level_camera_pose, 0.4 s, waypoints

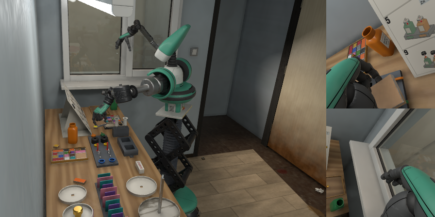R -279 411 2284, 0 100 0, -94 0 34, 96, tips 15 -12 123, 21 106 124, 4 106 125, -12 107 121, -28 104 102. L -353 819 1759, 7 100 0, 77 -6 64, 38, tips 15 -8 124, 15 -78 125, 6 -45 63, -10 -43 56, -22 -42 51. Base. Camera 933, 3 36 93, 100 -9 0
R430603821500600500406500534096t500500500i500500500m500500500r500500500l500500500 L412705690507600500577494564038t500500500i500500500m500500500r500500500l500500500 B500500500

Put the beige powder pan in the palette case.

L420712731510599499591491541023t500488499i501512498
